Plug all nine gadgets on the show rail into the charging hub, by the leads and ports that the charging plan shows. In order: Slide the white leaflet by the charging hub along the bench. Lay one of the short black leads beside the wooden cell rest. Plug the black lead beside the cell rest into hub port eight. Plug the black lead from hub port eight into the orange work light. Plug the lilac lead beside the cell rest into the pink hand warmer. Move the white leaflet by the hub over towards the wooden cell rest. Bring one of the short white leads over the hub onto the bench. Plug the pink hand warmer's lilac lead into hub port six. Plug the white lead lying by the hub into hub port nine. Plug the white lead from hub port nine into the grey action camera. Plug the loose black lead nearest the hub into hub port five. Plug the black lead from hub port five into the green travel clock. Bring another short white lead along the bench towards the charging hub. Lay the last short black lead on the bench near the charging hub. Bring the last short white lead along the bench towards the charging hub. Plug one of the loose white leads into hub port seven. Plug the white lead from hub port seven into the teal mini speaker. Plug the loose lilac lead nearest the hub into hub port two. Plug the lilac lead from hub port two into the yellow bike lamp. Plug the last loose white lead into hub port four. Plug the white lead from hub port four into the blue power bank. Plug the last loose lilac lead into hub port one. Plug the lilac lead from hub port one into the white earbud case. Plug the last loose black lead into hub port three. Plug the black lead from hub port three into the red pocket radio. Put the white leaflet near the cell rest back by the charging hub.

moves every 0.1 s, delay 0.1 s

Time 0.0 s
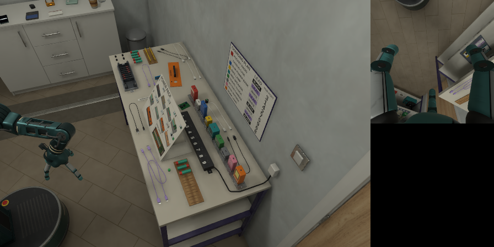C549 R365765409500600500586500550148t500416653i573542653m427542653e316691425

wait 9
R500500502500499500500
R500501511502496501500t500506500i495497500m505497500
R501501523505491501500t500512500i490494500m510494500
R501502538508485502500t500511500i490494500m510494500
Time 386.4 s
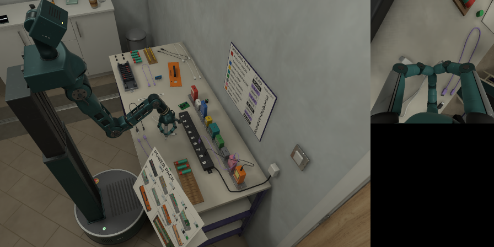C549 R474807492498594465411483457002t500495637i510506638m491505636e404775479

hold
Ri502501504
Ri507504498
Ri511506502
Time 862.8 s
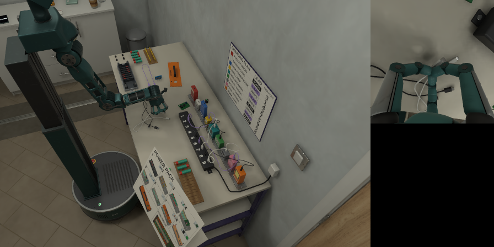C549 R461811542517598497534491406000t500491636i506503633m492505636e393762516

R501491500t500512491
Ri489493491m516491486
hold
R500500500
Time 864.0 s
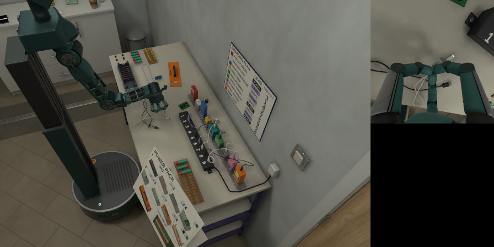C549 R461807542517599497534491406003t500492637i512507640m493504637e393761516

Ri505503505
Ri495497502
Ri493496502
Ri493496502
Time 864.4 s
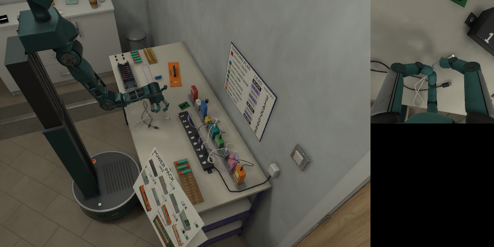C549 R461807542517599497534491406012t500492637i523513648m493504637e393761516

Ri493496501
Ri492496501
Ri495497501
Ri499500502
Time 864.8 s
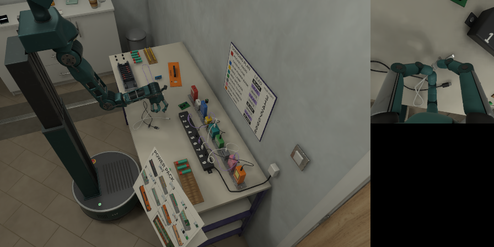C549 R461807542517599497534491406008t500492637i518510651m493504637e393761516

Ri492496500
Ri492496500
Ri492496500
Ri491495499
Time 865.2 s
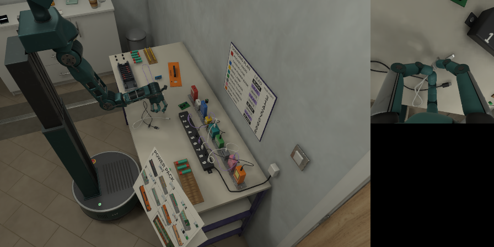C549 R461807542517599497534491406006t500492637i515509654m493504637e393761516

Ri489494497
Ri488493494
hold
hold
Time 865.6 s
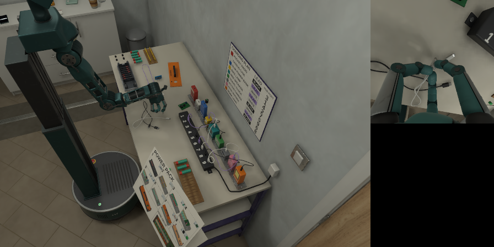C549 R461807542517599497534491406004t500492637i512507655m493504637e393761516

hold
hold
hold
hold
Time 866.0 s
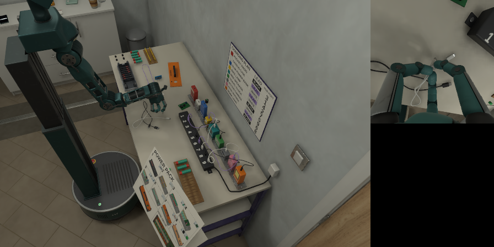C549 R461807542517599497534491406003t500492637i512507654m493504637e393761516

hold
hold
hold
hold
hold
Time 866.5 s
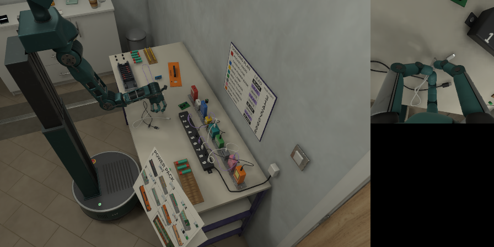C549 R461807542517599497534491406003t500492637i511507654m493504637e393761516

hold
hold
hold
hold
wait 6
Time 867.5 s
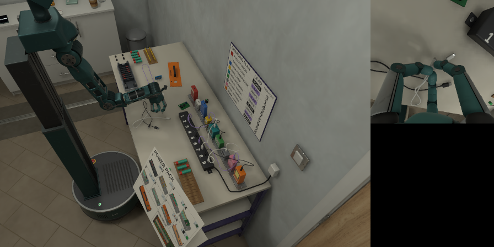C549 R461807542517599497534491406003t500492636i511506654m493504637e393761516

hold
hold
hold
hold
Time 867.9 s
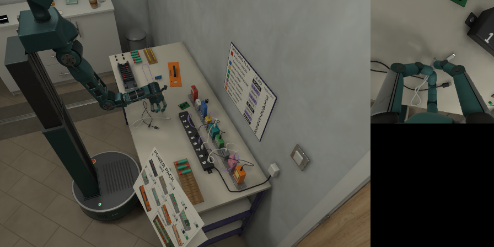C549 R461807542517599497534491406003t500492636i511506654m493504637e393761516

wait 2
R499498499501500499500
R498497499
R497494498502500498500
R496490497504500498500
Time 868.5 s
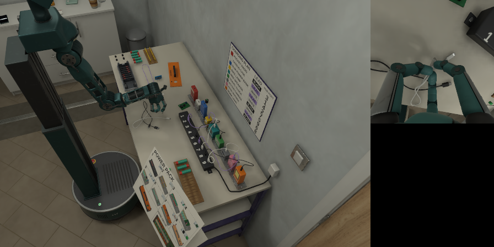C549 R461806541518598498534492406003t500492636i511506654m493504637e393762516

R494486495506501497500
R494483494507501495500
R494478493508501494500
R493473492509501493500
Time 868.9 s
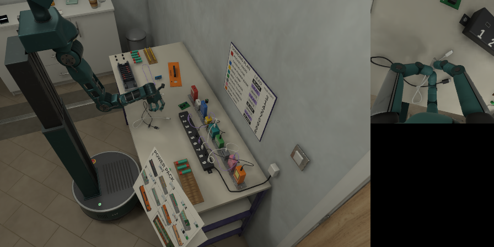C549 R459801540523597505533497406003t500492636i511506654m493504637e388763514

R493468491510501491500
R494463492510501490500
R494457492511500488500
R494453492511499486500
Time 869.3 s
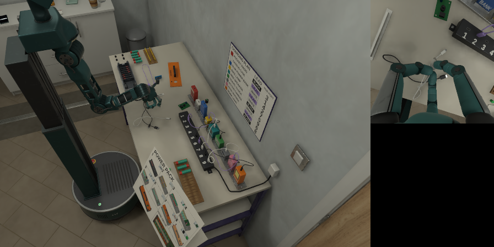C549 R456788537535592518532506405003t500492636i511506654m493504637e382764512

R495450491511499484500
R497448492510498484500
R499447493509497483500
R502446493507497483500
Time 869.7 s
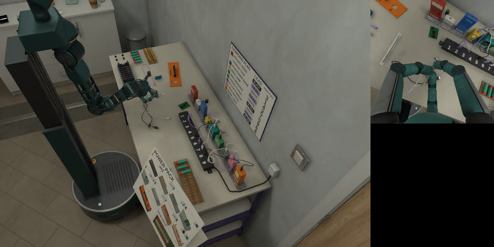C549 R455766534553578532536514408003t500492636i511506654m492504638e380765510

R505447492506497483500
R507448491505496483500
R509448491505496483500
R510448489504496484500
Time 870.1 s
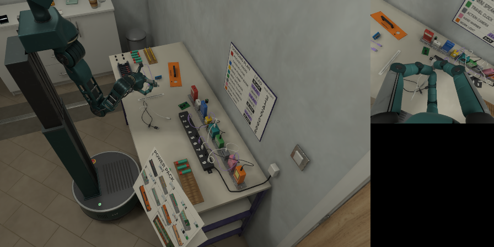C549 R456744531569560541543512411003t500492636i511506654m492504638e386763505

R510450487502496485500
R510452484501496485500
R509454481501497486500
R507456477501498487500
